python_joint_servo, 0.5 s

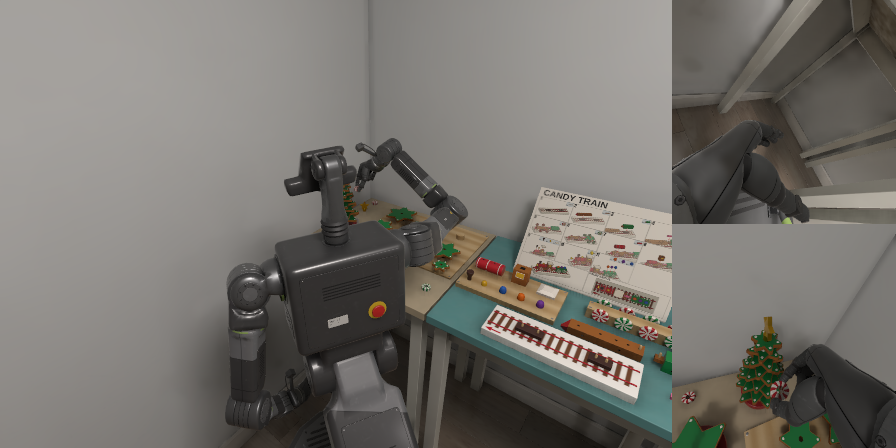R joints 75 53 -37 97 68 -86 50, 565 -281 1068, 8 40 -91, 98 -17 1, 14, tips 15 26 124, 15 65 125, 7 45 62, -10 42 56, -22 42 51. L joints -12 13 -29 61 127 -39 -47, 180 0 494, -18 -96 -22, -94 10 33, 96, tips 15 12 123, 21 -106 124, 4 -106 125, -13 -107 122, -28 -104 102. Torso joints 239. Base. Camera -709 231 1670, 83 -27 -49, -33 -94 -6
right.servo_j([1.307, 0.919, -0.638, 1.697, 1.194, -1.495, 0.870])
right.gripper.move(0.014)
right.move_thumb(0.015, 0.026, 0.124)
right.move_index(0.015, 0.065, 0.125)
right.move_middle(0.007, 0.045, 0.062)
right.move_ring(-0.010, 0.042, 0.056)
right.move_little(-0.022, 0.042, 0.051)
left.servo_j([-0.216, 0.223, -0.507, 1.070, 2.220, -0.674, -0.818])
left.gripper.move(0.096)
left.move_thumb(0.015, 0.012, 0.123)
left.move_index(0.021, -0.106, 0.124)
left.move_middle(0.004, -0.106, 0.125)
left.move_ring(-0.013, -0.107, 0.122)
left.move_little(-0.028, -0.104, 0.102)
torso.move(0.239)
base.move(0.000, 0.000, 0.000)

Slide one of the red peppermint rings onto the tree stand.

right.servo_j([1.417, 0.818, -0.612, 1.865, 1.371, -1.641, 0.904])
right.gripper.move(0.000)
right.move_thumb(0.016, 0.040, 0.121)
right.move_index(0.017, 0.050, 0.121)
right.move_middle(0.007, 0.045, 0.063)
right.move_ring(-0.011, 0.041, 0.057)
left.servo_j([-0.217, 0.225, -0.508, 1.073, 2.219, -0.672, -0.816])
